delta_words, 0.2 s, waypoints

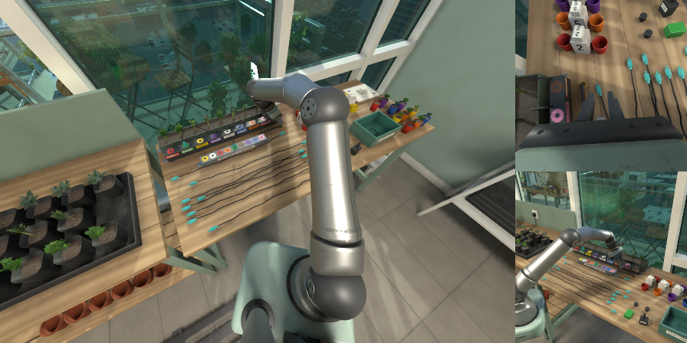R 106 555 676, 49 84 22, 41 0 -91, 23. Base. Head 11 56. Camera 669, 0 83 56, 100 0 0

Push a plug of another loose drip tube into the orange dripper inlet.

R right 16 down 29 away 12 tipaway 4 ccw 11 tipright 7 B500500500 E501500
